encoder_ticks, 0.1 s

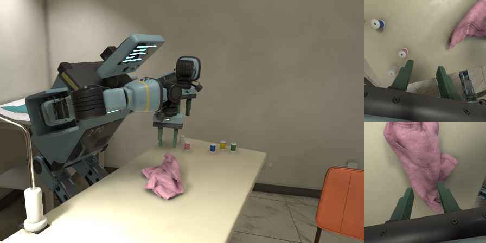R joints 145 24 -94 96 -72 91 -41, 514 -79 901, -1 1 -100, -93 -38 0, 45. L joints 155 37 -92 108 116 -98 47, 457 148 969, 0 0 -100, -43 -90 -1, 45. Torso joints 254. Base. Camera 1062 -1034 1303, -44 86 -27, 88 47 5
3700,2326,975,3137,1231,3087,1578,45,3806,2468,1006,3278,3368,937,2582,45,254,0,0,2048

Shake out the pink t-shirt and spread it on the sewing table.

3698,2351,964,3116,1223,3089,1610,45,3789,2432,1014,3280,3359,952,2555,45,254,0,0,2048
